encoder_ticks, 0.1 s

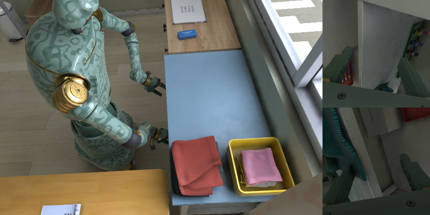R joints 54 17 -118 65 4 -77 64, 491 -166 462, 78 -14 -61, -61 8 -79, 72. L joints 47 40 -98 105 -6 -70 28, 444 136 569, 73 -17 -66, 65 -13 75, 72. Torso joints 194. Base. Camera 466 -726 1695, -3 55 -83, 100 -4 -6
2659,2237,708,2791,2098,1171,2781,72,2587,2500,935,3245,1981,1250,2362,72,194,0,0,2048

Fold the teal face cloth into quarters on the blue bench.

2650,2216,709,2785,2111,1152,2781,72,2587,2500,935,3245,1981,1250,2362,72,194,0,0,2048
